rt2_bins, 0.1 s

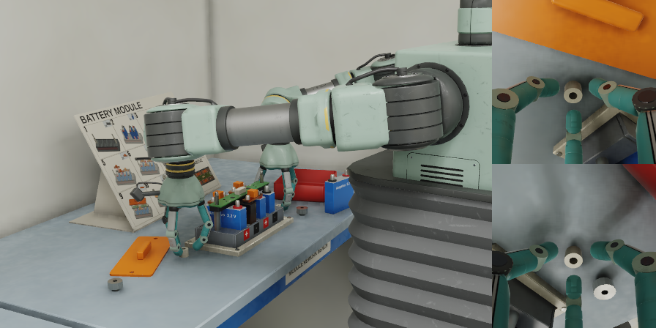R 590 -228 886, 0 0 -100, -88 -47 0, 39, tips 0 -27 146, 24 14 146, -24 14 146. L 576 137 885, 0 0 -100, 98 -20 0, 36, tips 0 26 147, 22 -13 147, -22 -13 146. Base. Camera -409 1163 1392, 60 -76 -23, -79 -62 -2

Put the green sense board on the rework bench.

0 128 127 134 128 128 113 185 128 128 128 128 128 128 128 128 128 119 126 136 128 128 130 191 128 128 128 128 128 128 128 128 128 128 128 128
